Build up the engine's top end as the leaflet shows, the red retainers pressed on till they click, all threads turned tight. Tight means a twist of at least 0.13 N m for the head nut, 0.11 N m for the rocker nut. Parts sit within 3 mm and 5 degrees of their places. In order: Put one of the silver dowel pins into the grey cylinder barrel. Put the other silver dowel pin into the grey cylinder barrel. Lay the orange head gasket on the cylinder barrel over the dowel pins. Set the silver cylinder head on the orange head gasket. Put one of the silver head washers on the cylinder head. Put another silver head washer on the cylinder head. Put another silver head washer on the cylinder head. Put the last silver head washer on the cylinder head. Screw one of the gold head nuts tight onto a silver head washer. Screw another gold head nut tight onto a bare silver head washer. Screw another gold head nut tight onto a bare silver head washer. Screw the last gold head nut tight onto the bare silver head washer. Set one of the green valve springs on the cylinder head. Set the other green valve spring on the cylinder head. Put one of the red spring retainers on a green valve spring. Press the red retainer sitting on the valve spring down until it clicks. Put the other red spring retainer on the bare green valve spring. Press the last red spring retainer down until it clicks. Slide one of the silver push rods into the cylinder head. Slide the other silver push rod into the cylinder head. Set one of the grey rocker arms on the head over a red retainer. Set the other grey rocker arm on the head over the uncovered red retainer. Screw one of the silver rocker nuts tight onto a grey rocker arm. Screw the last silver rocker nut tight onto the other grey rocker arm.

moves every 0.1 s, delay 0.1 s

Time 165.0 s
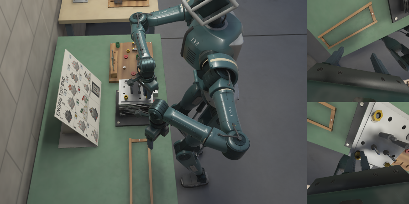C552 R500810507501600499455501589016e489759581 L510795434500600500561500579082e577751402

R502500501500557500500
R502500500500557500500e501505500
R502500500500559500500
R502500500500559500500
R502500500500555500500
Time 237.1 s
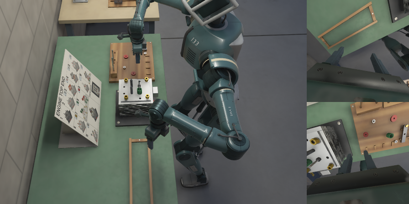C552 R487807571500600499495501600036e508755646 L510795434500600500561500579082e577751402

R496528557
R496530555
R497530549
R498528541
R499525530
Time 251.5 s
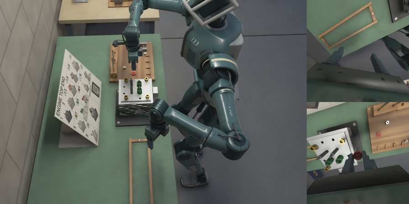C552 R484797540501600499495501600026e490751614 L510795434500600500561500579082e577751402

R513484448
R512489453
R509494461
R506501472
R504507482
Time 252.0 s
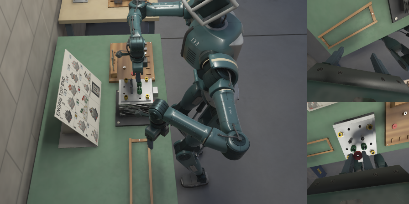C552 R489792517501600499495501600026e487748591 L510795434500600500561500579082e577751402

R502506492
hold
R500500500
hold
R500501500
R500506500
R500512500e500502501
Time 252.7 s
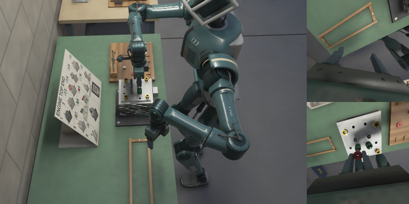C552 R490794515501600499495501600026e487749589 L510795434500600500561500579082e577751402

R500515500
R500514501
R500511500
R500508500
R500508500
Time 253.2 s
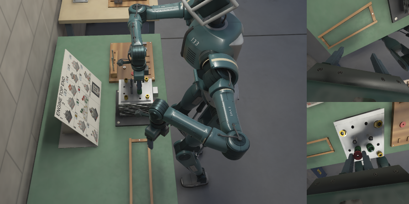C552 R490801515501600499495501600026e487752589 L510795434500600500561500579082e577751402

R500508500
R500508500
R500507500
R500504500
hold
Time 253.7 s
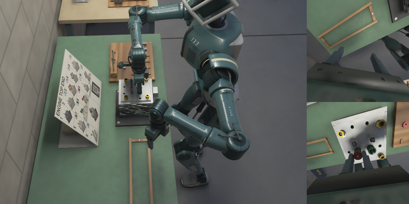C552 R490805515501600499495501600026e487754590 L510795434500600500561500579082e577751402

hold
R500501500500499500510
R500501500500499500507
hold
hold
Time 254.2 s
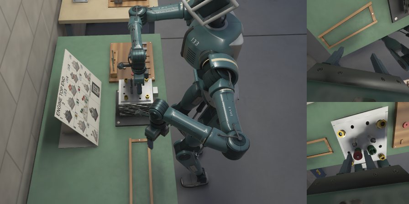C552 R490805515501600499494501600033e487754590 L510795434500600500561500579082e577751402

R500497500
R500491500
R500489500
R500492500
hold
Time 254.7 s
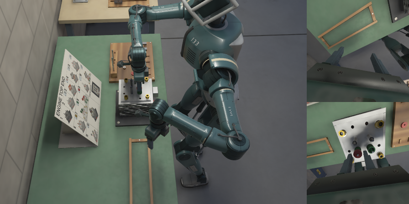C552 R490802515501600499494501600033e487752590 L510795434500600500561500579082e577751402

hold
R500500500500501500494
hold
R500500500500500500494
R500500500500500500494
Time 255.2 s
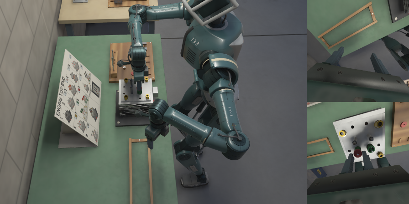C552 R490801515501600499495501600024e487752590 L510795434500600500561500579082e577751402

R500500500500500500494
R500500500500500500494
R500500500500500500494
R500500500500500500495
hold
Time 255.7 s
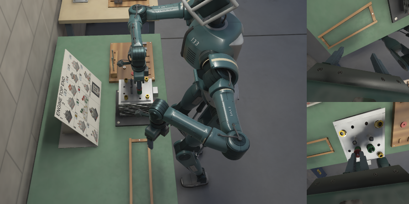C552 R490801515501600499495501600010e487752590 L510795434500600500561500579082e577751402

R500503500
R500506500
R500508500
R500508500
R500510500
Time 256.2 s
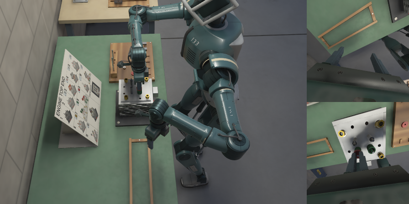C552 R490803515500600499495501600010e487753590 L510795434500600500561500579082e577751402

R500513500
R500516500
R500519500
hold
hold
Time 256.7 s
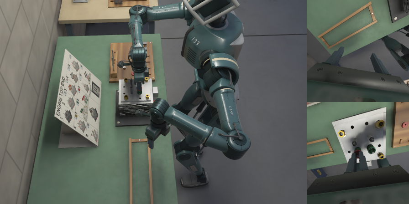C552 R490803515500600499495501600010e487754590 L510795434499600500561500579082e577751402

R500515500
R500510500
R500504500
R500499500
R500496499
R500495499500500500524
